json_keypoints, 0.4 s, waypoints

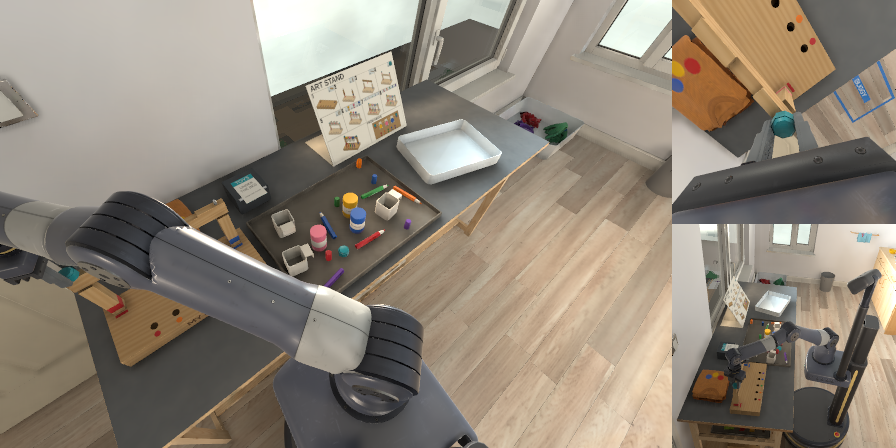R 537 455 230, 0 0 -100, -97 24 0, 30. Base. Camera 4 117 784, 51 -31 -80, -52 -86 0
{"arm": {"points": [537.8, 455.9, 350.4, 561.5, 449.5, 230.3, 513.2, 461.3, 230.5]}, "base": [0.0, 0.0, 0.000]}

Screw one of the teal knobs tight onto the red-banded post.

{"arm": {"points": [538.3, 455.8, 350.3, 555.7, 444.7, 230.3, 519.8, 466.3, 230.4]}, "base": [0.0, -0.2, 0.000]}
